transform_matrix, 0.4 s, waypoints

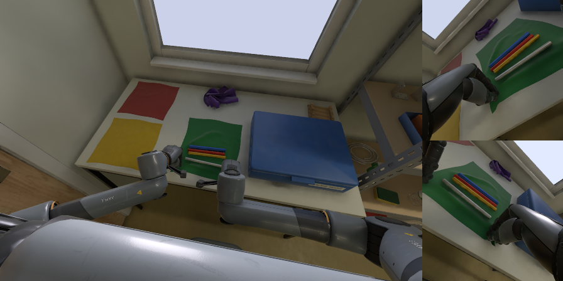R 396 3 816, -1 0 -100, 100 -2 -1, 0, tips 15 44 124, 24 50 125, 6 49 124, -13 47 121. L 418 202 816, -2 1 -100, -100 2 2, 0, tips 15 -43 124, 24 -49 125, 6 -48 124, -13 -48 121. Base. Head 10 56. Camera 118 12 1478, 55 10 -83, 17 -99 0
right matrix: 0.024 1.000 -0.014 0.396 1.000 -0.024 -0.002 0.003 -0.002 -0.014 -1.000 0.816; gripper: 0.000; thumb: 0.015 0.044 0.124; index: 0.024 0.050 0.125; middle: 0.006 0.049 0.124; ring: -0.013 0.047 0.121
left matrix: -0.017 -1.000 -0.022 0.418 -1.000 0.017 0.006 0.202 -0.005 0.022 -1.000 0.816; gripper: 0.000; thumb: 0.015 -0.043 0.124; index: 0.024 -0.049 0.125; middle: 0.006 -0.048 0.124; ring: -0.013 -0.048 0.121
base: 0.000 0.000 0.000
head: 0.173 0.978

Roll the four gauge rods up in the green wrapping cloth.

right matrix: 0.025 1.000 -0.017 0.397 1.000 -0.025 -0.005 0.002 -0.005 -0.017 -1.000 0.823; thumb: 0.020 0.072 0.111; index: 0.023 0.035 0.118; middle: 0.006 0.041 0.120
left matrix: -0.017 -0.999 -0.027 0.418 -1.000 0.017 0.007 0.203 -0.007 0.027 -1.000 0.823; thumb: 0.020 -0.070 0.111; index: 0.023 -0.033 0.118; middle: 0.006 -0.041 0.121; ring: -0.012 -0.047 0.121
base: 0.000 0.000 -0.001
